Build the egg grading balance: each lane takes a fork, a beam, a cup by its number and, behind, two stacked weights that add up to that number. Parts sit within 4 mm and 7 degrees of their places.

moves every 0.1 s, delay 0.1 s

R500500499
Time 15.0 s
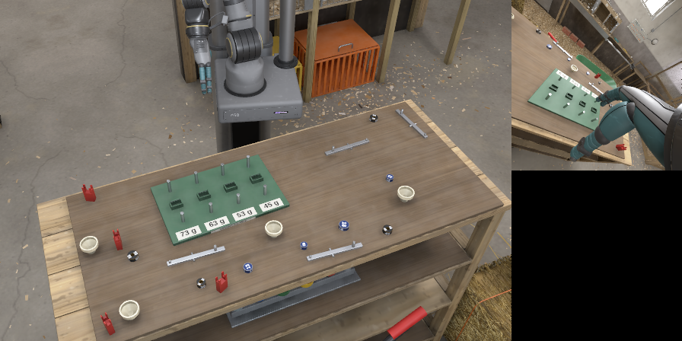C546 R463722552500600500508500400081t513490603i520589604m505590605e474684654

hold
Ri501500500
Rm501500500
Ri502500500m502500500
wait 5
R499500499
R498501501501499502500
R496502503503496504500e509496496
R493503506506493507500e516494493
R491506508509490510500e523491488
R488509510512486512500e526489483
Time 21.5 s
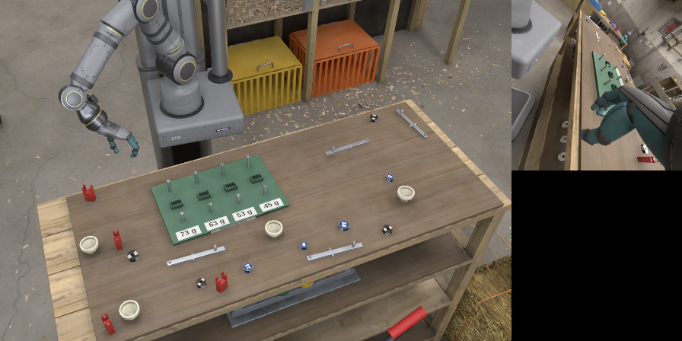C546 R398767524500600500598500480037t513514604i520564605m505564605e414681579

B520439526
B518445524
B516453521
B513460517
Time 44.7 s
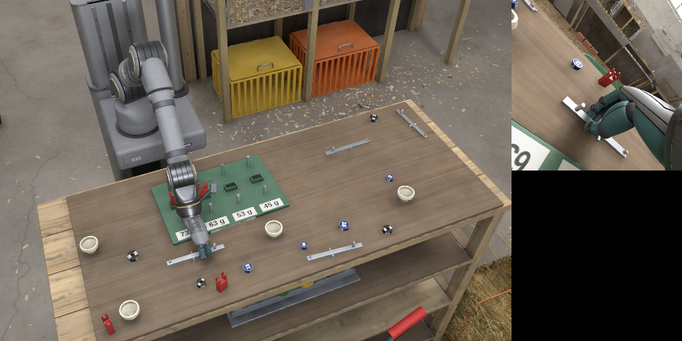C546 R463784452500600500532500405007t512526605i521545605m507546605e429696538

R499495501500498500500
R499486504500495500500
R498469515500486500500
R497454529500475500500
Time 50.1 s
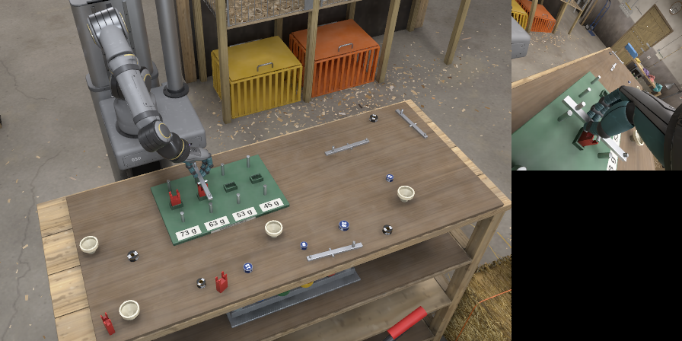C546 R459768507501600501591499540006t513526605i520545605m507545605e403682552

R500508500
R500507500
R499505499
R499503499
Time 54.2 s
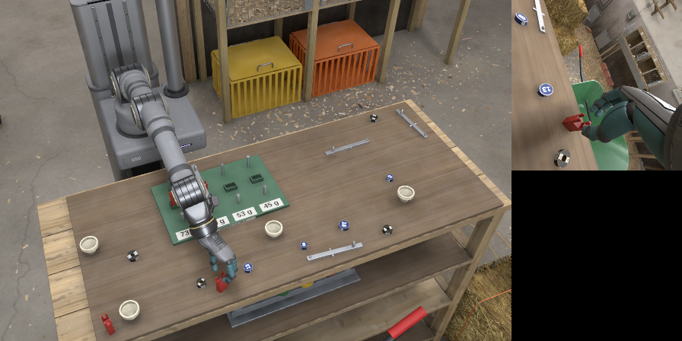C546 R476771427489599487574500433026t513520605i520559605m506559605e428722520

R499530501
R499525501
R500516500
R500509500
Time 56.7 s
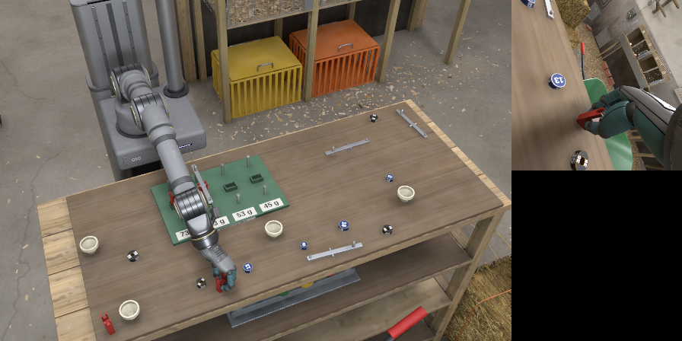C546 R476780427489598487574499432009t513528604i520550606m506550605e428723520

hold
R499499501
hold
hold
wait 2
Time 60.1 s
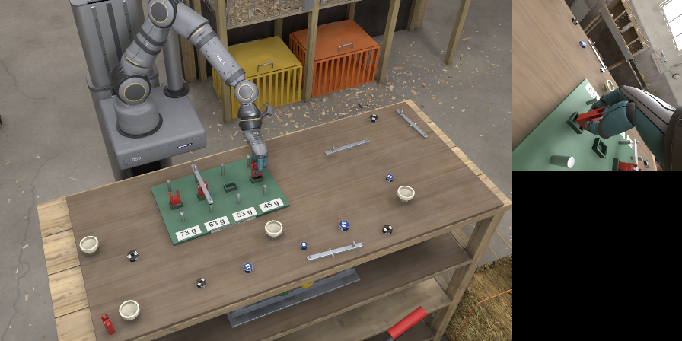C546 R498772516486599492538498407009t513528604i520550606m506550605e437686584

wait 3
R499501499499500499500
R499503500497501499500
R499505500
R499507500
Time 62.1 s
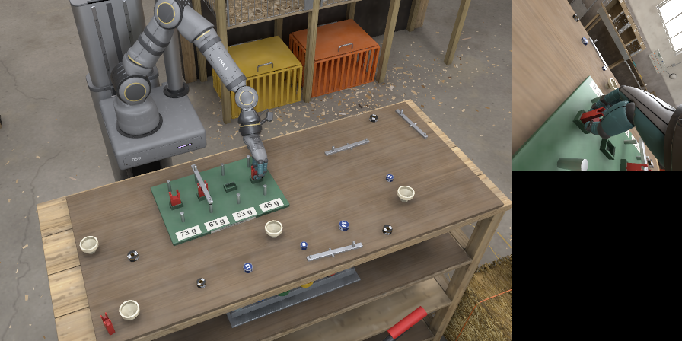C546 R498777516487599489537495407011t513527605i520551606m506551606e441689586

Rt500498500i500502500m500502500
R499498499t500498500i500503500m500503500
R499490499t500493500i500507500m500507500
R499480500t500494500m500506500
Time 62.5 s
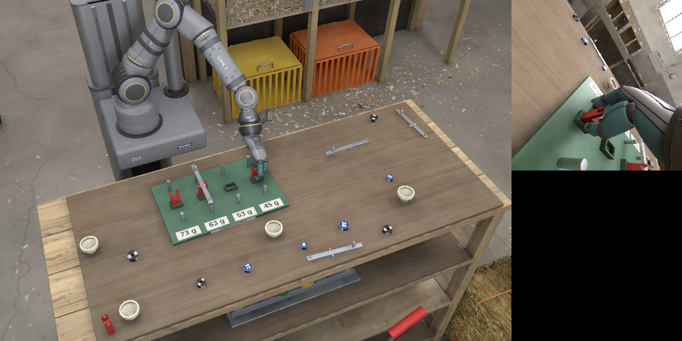C546 R498777516487599489537495407016t513525605i520553606m506554606e440688586

R498467502502499498500
R495459506504499495500t500500499i500500499m499500500
R490463511508498491500t500501500
R487475516510498488500i500499500m500499500
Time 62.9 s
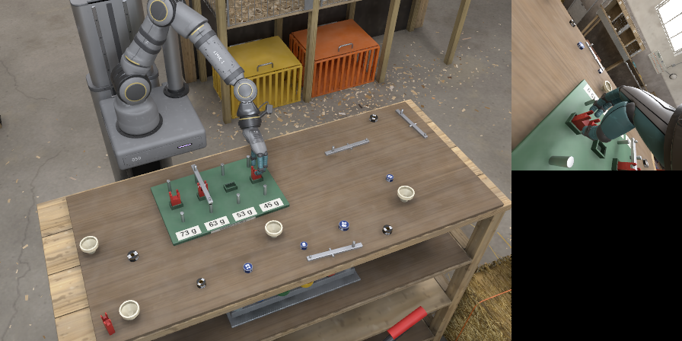C546 R497766518491599492538496407024t513521604i520557605m505558606e431683583

R488488514509499490500
R493495509506499493500
hold
R499499501
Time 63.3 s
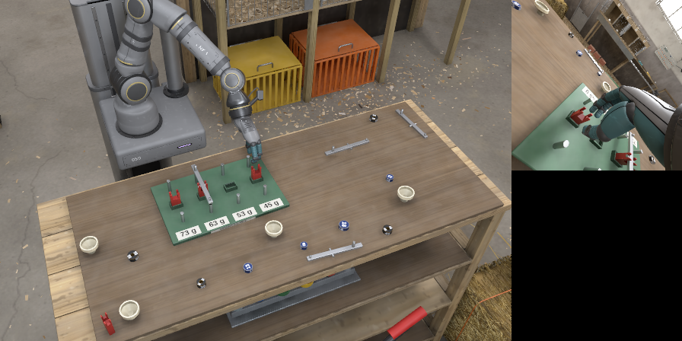C546 R495763521500600500539500408024t513521605i520557606m506558606e422679580

hold
hold
hold
B500506500
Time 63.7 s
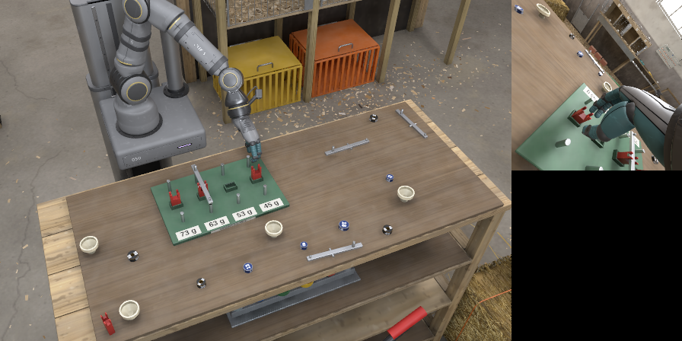C546 R494763522500600500539500408024t513521605i520557606m506558606e422679580

B500517500
B500530500
B500541500
B500550500
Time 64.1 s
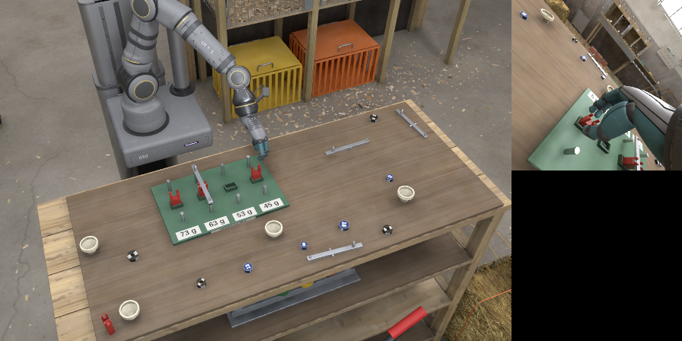C546 R504763525501600500539500408024t513521605i520557606m506558606e432679583

B500558499
B500565499
B500569499
B499570500
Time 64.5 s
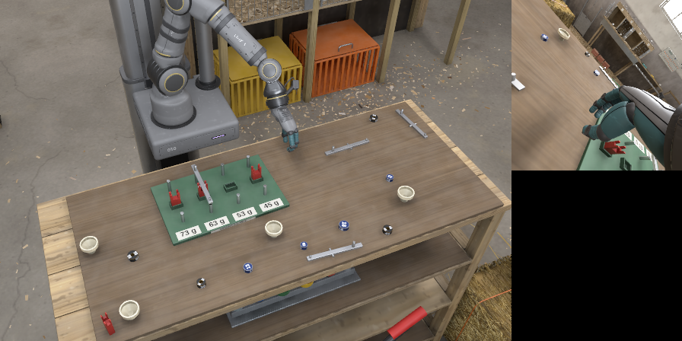C546 R528763535500600500538500408024t513521605i520557606m506558606e455679593

B499568500
B500564500
B500559499
B500551499
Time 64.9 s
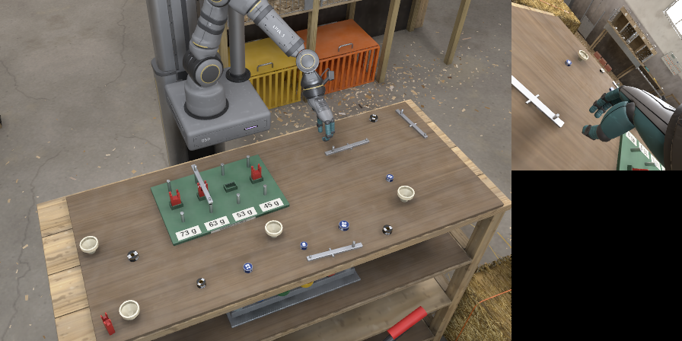C546 R553763545500600500538500408024t513521605i520557606m506558606e480679603

B500541500
B500530500
B500518500
hold
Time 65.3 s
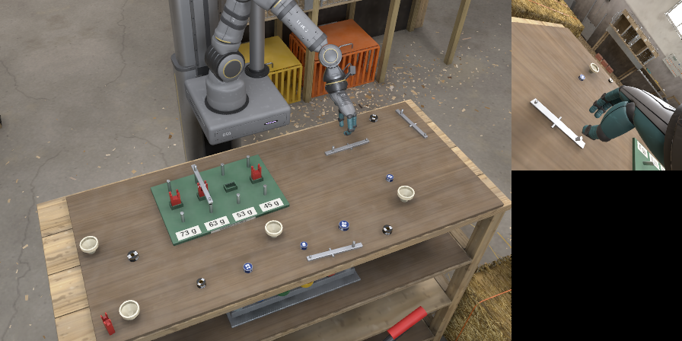C546 R565763550500600500538500408024t513521605i520557606m506558606e492679608

hold
hold
hold
hold
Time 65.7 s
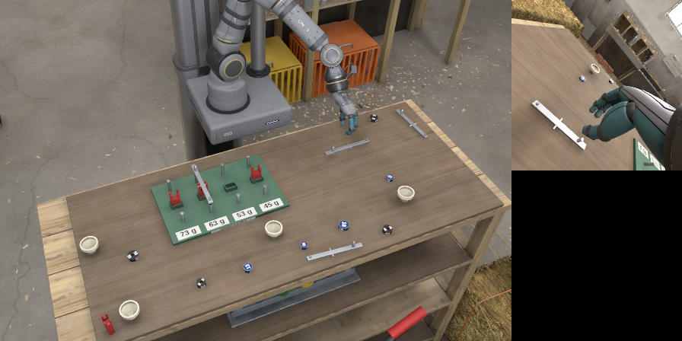C546 R565763550500600500538500408024t513521605i520557606m506558606e492679608

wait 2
R498505500
R497512502
R496526502
R497537501500499500500
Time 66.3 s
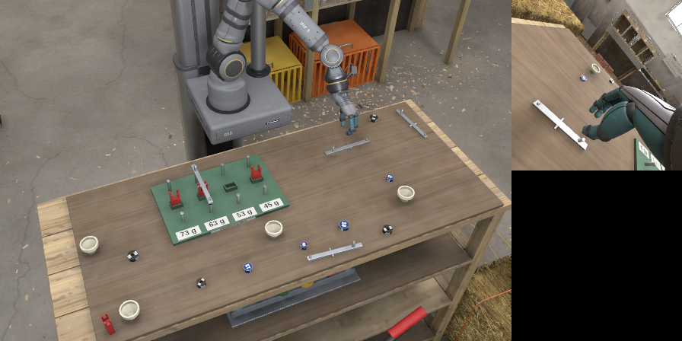C546 R564765550500600500538500408024t513521605i520557606m506558606e494679609

R498546500
R499548499
R499541499
R499530499
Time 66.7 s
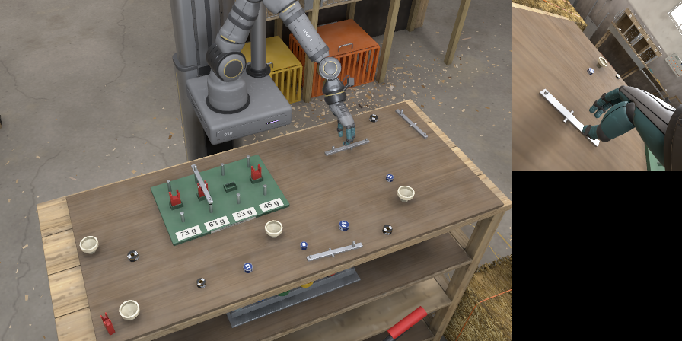C546 R564778550500600500539500408024t513521605i520557606m506558606e504684612

R499518499
R499510499
hold
hold
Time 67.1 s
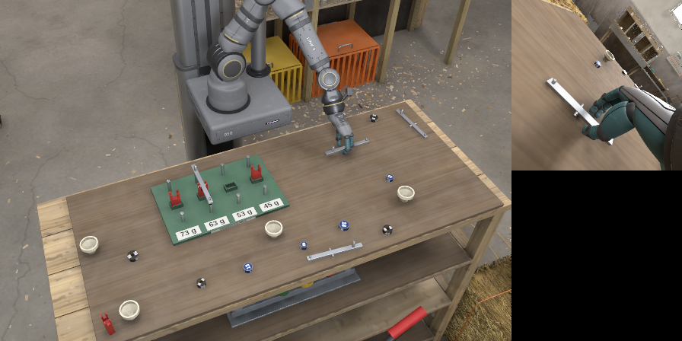C546 R564784550500600500539500408024t513521605i520557606m506558606e507686613

Rt500503500i500496500m500497500
Rt500506500i500494500m500494500
Ri500493500
Rt500507499i500493499m500494499
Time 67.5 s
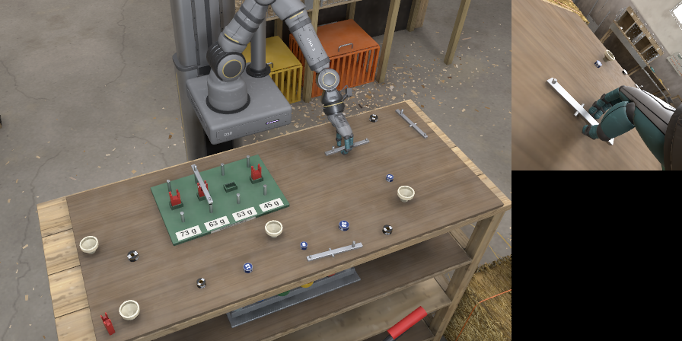C546 R564784551501600500539500408018t512523605i520552606m506553606e507686613

Rt500508499i500493499m500494499
Rt500508499i500494500m500494500
R500502498i500495500
Rt500504499i500499500m500495500
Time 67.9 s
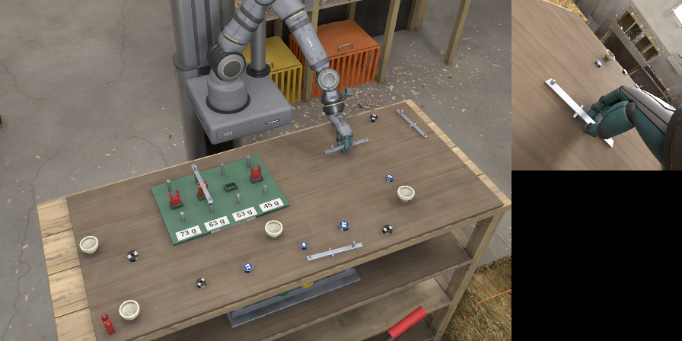C546 R564784551500600500539500408010t512524605i521546606m506546606e507686613

Rt500505499i499498499m500499500
Rt501512497i499495498m499497498
Rt502520494i498492497m499494497
Rt503525491i498490496m499492495
hold
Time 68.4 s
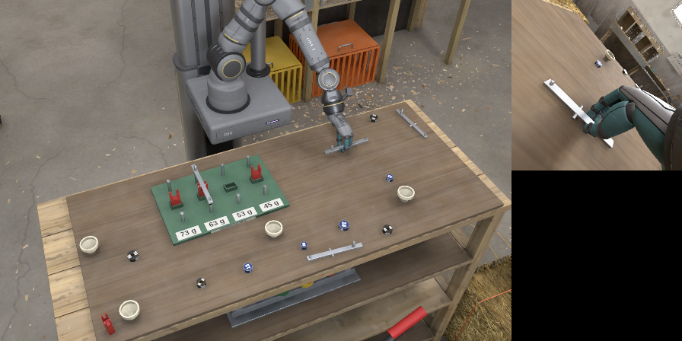C546 R564784551500600500539500408008t512525605i520545605m505545605e507686613

hold
R499495497500501500500m499492496
R497487495500502500500
R491471488500506500500
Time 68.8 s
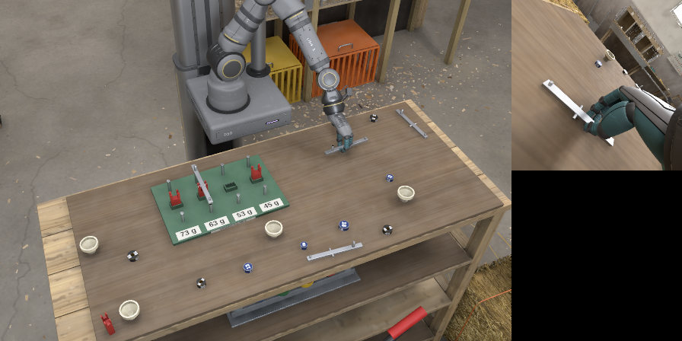C546 R564784550500600500539500408007t512526605i521545605m505546605e507685612

R483456479500511500500
R472447468500517500500
R462445459500522500500
R453453453501525500500
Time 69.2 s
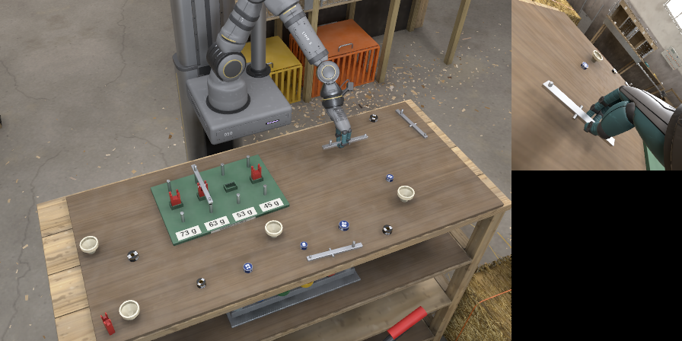C546 R559772544501600500528500404007t512526605i521545605m505546605e497680609

R447463450501526500500
R441477449501526500500
R437488449501526500500
R431495449501526500500
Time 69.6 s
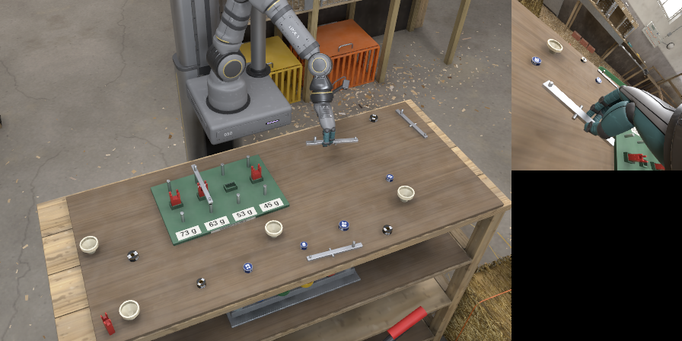C546 R544761529501600501502501400007t512526605i521545605m505546605e490678604

R427498450500527500500
R422499452500527500500
R418499455500527500500
R415500459501526500500
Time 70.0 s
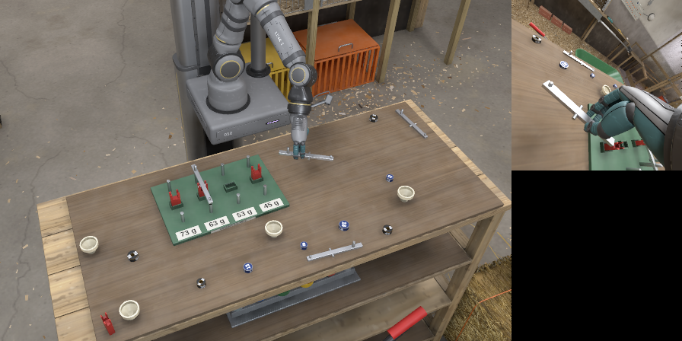C546 R519760513502600502471502404007t512526605i521545605m505546605e490679601

R412500462501526500500
R410499467500526500500
R409499471500526500500
R409499477500526500500
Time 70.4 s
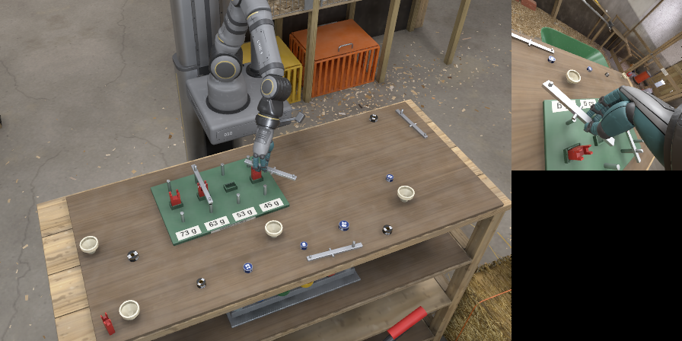C546 R492760502503600502446503416007t512526605i521545605m505546605e492680595

R410499481500526500500
R412500486501527500500
R415500490501527500500t502522492i497489496
R417500495501527500500
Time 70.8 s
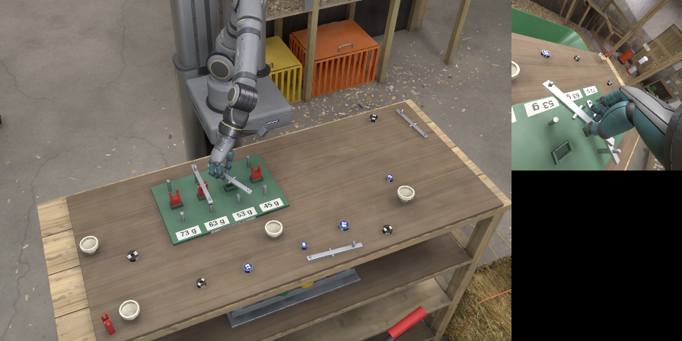C546 R466760497504600502425504434007t512527605i521545605m505546605e494682587

R422501499500526500500
R431505502500523500500
R443510504500520500500
R460514504500514500500
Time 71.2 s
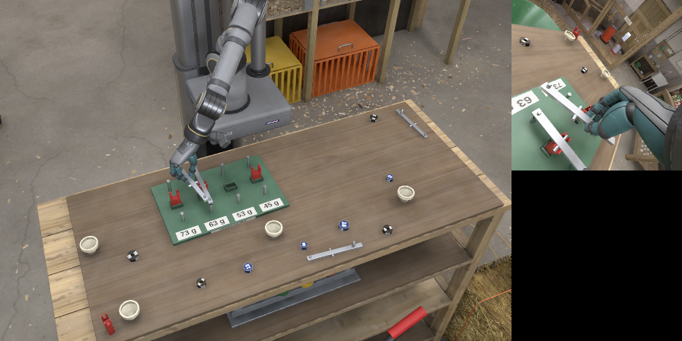C546 R446761497504600501412504453006t511527605i521545606m505546605e493685578

R476515503500509500500
hold
R496506500
hold
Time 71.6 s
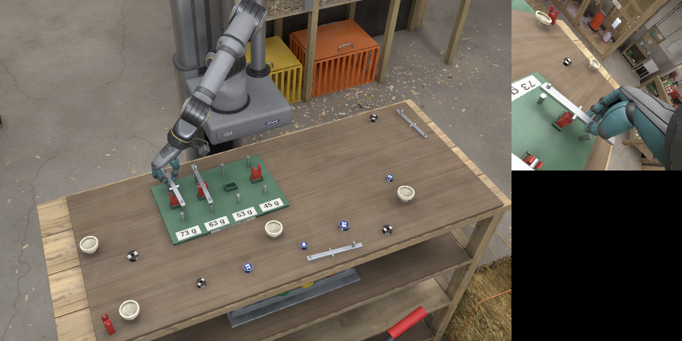C546 R438765498505600501408505462006t511527605i521545606m505546605e492687574

R499501500
hold
hold
Rt504522492
hold
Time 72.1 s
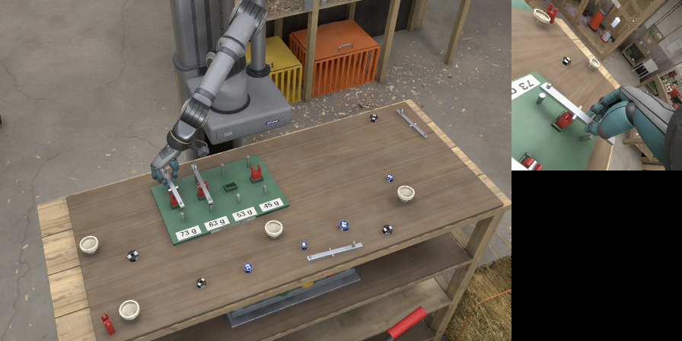C546 R438765498504600501408504462006t511527605i521545606m505546605e493688574

R501500500
hold
hold
hold
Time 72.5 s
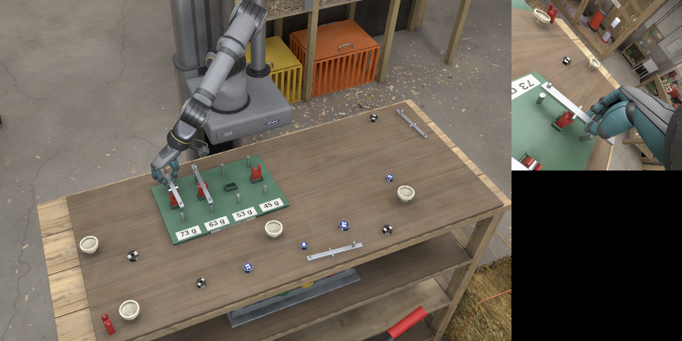C546 R438765498504600501408504462007t512526605i521545606m505546605e493687574

hold
R500501500498501500500
R500503500495502500500i496488495
R500505501493502500500
R501506500
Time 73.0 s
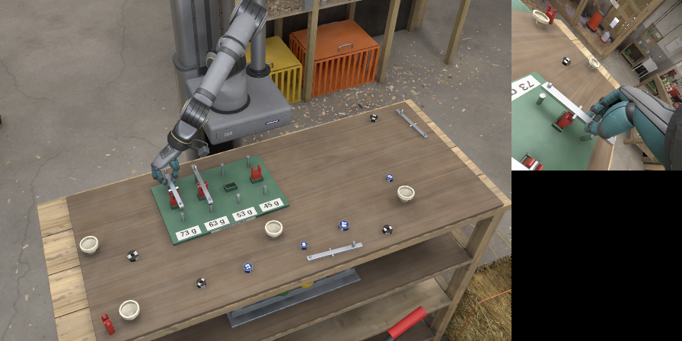C546 R438766498504600497407503463007t512527605i519545606m505546605e493687575

R500507500
R500508500499501500500
R500508500
R500508500
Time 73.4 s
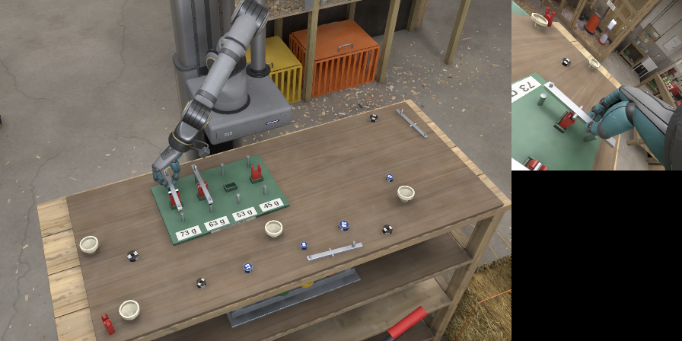C546 R438768498504600494407502464007t512527605i518546606m505546605e494688575

R500508500
R500508500
hold
hold
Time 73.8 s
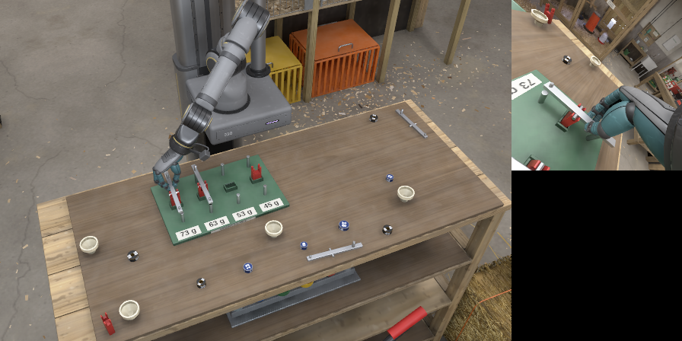C546 R438770498504600494407502465007t512527605i518546606m505546605e494689573

hold
R499501499
hold
Rt502513496i500493497m500495497
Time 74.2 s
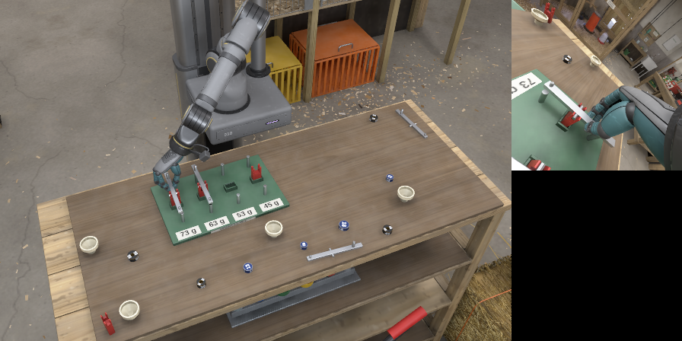C546 R438771498504600494407502464007t512527605i518546606m505546605e494689573

R500500500t500502500i500499500m500499500
Rt500499500i500501500m500501500
Rt500499500i499502500m500502500
Rt500499500i499502500m500503500
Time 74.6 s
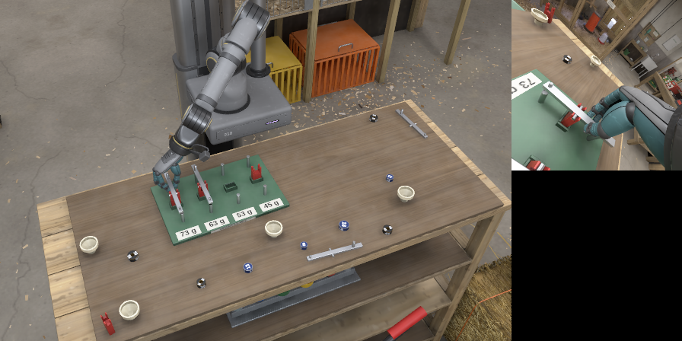C546 R438771498504600494407502464010t512524605i519547606m505547605e494689573

Rt500498500i499503500m500503500
R499497498t501494499i500510499m500508500
R498489496500499500500i501510499m500508500
R495482488500495500500t501498499m500507500
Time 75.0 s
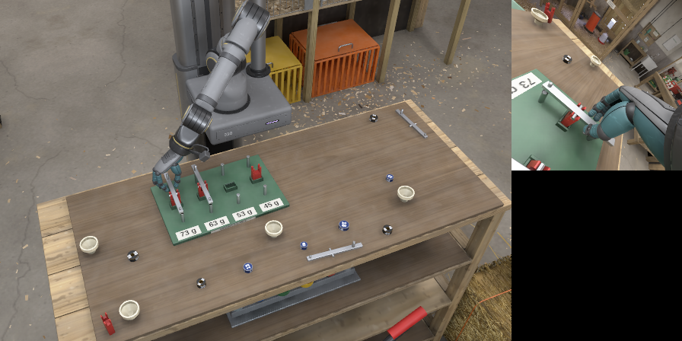C546 R438770497504600494407502464021t512520605i518554605m505554605e494689573

R488479471501489501500i502503500
R480481453501483502500t500499500i501504500m501504500
R472487435502477502500t500494500i501507500m501508500
R467495424502473502500
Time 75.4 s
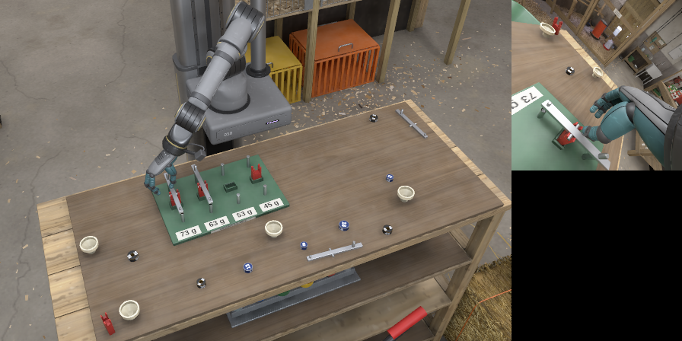C546 R434764486503600496413501452029t512519604i520560605m505560605e488690568

R464505419502470502500m500505500
R463516419501470503500
R465529424500472503500
R470537435499476502500
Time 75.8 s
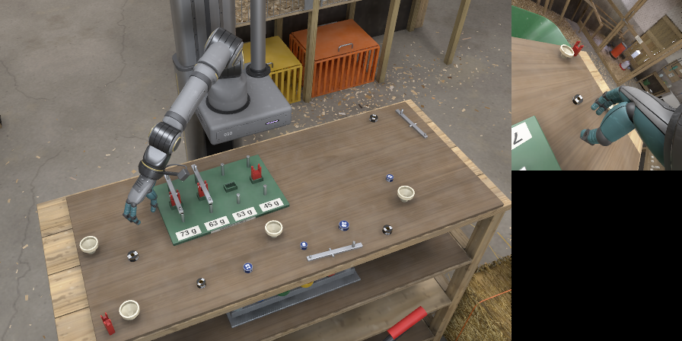C546 R423767462501600500431501428038t512514604i520565605m505565605e472704552

R479536455499483501500
R487528474
R494516488
R498508495499498500500
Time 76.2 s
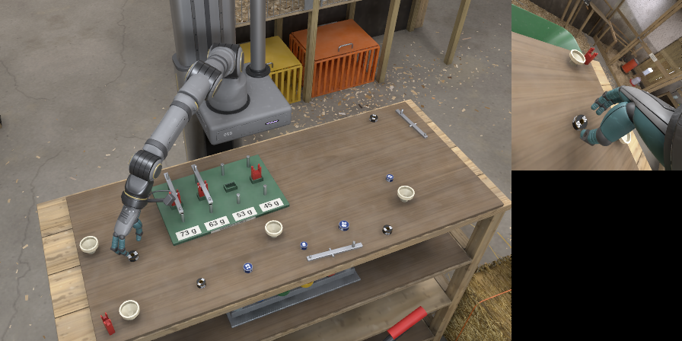C546 R418776451500600500442500419038t512514604i520565605m505565605e461719546

hold
hold
hold
R501507499
R501513499
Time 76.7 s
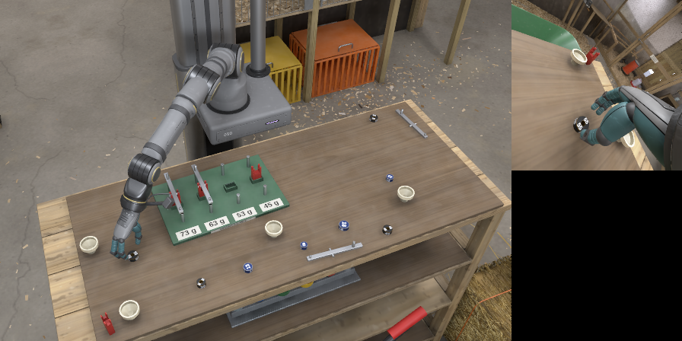C546 R418777451500600500443500418038t512514604i520565605m505565605e461720545

R501518499
R501519500
R500515500
R500510500
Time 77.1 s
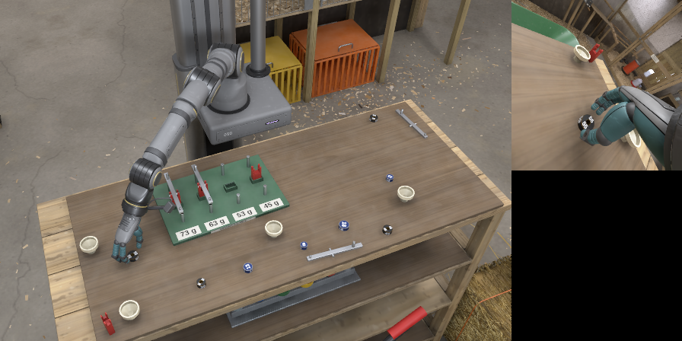C546 R418783450500600500443500418038t512514604i520565605m505565605e461722545

R500506500
hold
hold
Rt500503500i500498500m500497500
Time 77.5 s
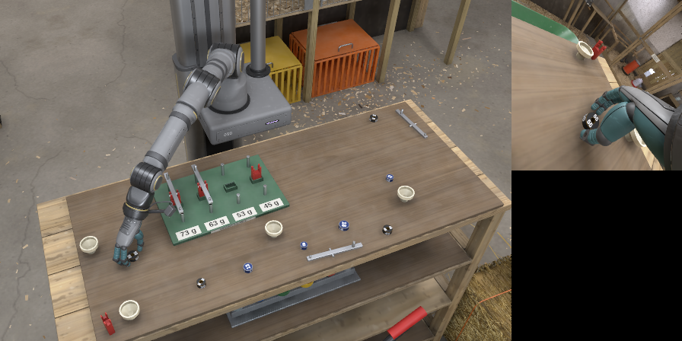C546 R418784450500600500443500418038t512514604i520565605m505565605e461723544

Rt500509500i500492500m500492500
Rt500512500i500488500m500488500
Rt500501500i500498500m500499500
Rt501504499i500499499m500499499
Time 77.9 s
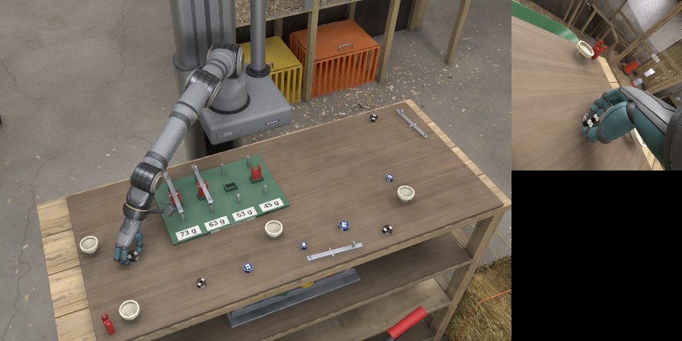C546 R418784450500600500443500418023t512521605i520556605m505557606e461723544

Rt501509498i499499499m500497498
Rt501515497i499494499m500493498
hold
Rt500509498
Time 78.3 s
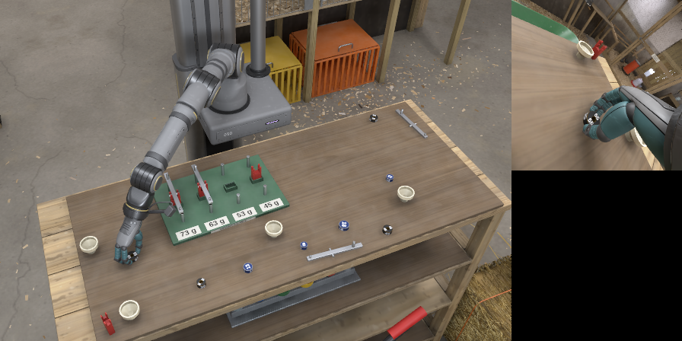C546 R418784450500600500443500418021t513524604i520557605m506558605e461723544

Rt500507498i500496499m499494498
hold
Rm500495499
hold
R500498501
R500494501
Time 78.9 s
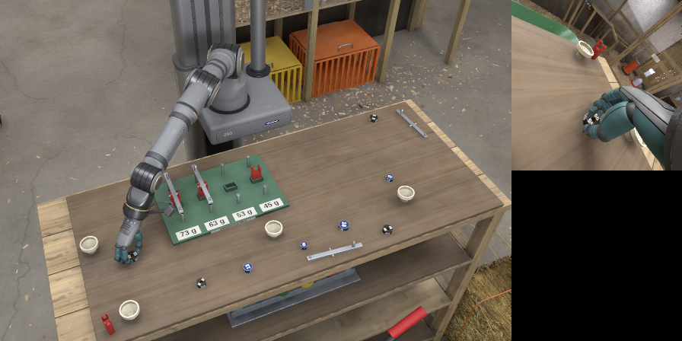C546 R418784450500600500443500418021t513523604i520556605m506557605e461723544

R501487504500502500500
R505475513500506500500
R509463525500511500500
R515453542500519500500
